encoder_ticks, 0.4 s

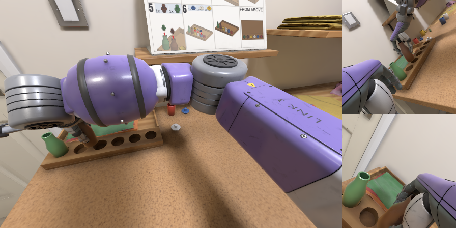R joints 134 2 -91 94 -129 84 -95, 556 153 99, 16 2 -99, 97 17 16, 34, tips 15 20 124, 24 69 125, 6 69 125, -10 43 56. L joints 125 110 -88 111 137 -52 -60, 414 389 98, 24 -24 -94, -66 67 -34, 51, tips 15 -14 124, 21 -80 125, 4 -80 125, -13 -81 122. Torso joints 253. Base. Head -17 36. Camera 214 -26 371, 77 -24 -59, -29 -96 0
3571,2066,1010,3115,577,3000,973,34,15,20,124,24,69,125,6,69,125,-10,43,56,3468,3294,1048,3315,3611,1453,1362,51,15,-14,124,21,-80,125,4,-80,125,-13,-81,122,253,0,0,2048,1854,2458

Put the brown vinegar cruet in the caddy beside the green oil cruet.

3556,1995,997,3030,560,2970,962,20,17,41,119,22,59,123,6,60,122,-10,42,56,3468,3294,1047,3315,3612,1453,1361,51,15,-14,124,21,-79,125,4,-80,125,-13,-80,122,253,0,0,2048,1854,2458
